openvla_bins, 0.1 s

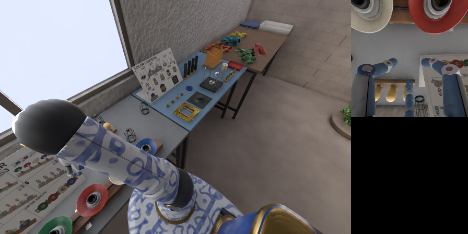R -437 228 666, -1 65 76, -93 28 -25, 60, tips 0 -38 146, 32 19 146, -33 19 146. Base. Camera 1602, 0 -65 -76

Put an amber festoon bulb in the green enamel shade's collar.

118 113 139 128 129 129 108 128 128 128 128 128 128 128 128 128 128 128 128
